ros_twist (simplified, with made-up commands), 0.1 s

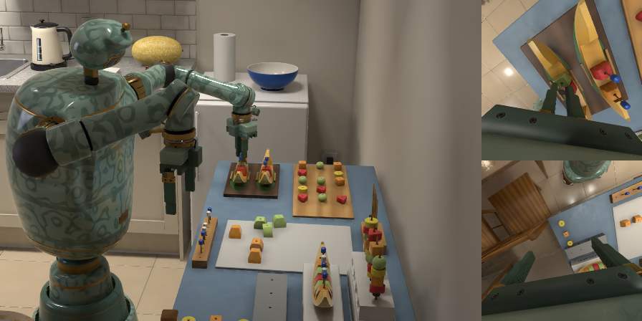R 454 -344 1130, 0 0 -100, 0 100 0, 110. L 357 541 891, 0 1 -100, 82 -57 0, 18. Base. Camera 901 -1559 1721, -23 90 -37, 97 25 1

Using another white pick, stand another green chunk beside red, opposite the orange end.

right_twist: {linear: {x: 0.000, y: 0.000, z: 0.000}, angular: {x: 0.00, y: 0.00, z: 0.00}}
right_gripper: {position: 0.110}
left_twist: {linear: {x: -0.006, y: -0.014, z: 0.081}, angular: {x: 0.00, y: 0.00, z: 0.00}}
left_gripper: {position: 0.018}
cmd_vel: {linear: {x: 0.000, y: 0.000}, angular: {z: 0.00}}
